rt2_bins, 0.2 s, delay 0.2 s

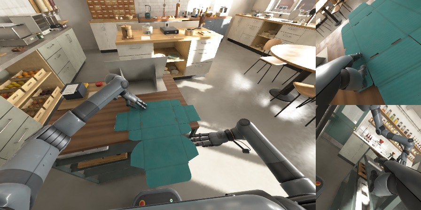R 361 -313 775, 1 43 -90, 4 90 43, 50, tips 28 82 93, 33 143 96, 6 153 102, -22 144 97. L 618 141 879, -5 31 -95, -17 93 31, 54, tips 28 -82 94, 34 -144 95, 6 -160 92, -22 -145 97. Base. Camera 127 -8 1412, 69 -6 -72, -9 -100 0

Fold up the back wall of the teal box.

0 126 156 128 129 127 128 123 128 128 128 128 128 128 128 128 128 128 128 128 128 128 128 128 128 128 150 128 128 128 128 128 128 128 128 128 128 124 122 128 128 128
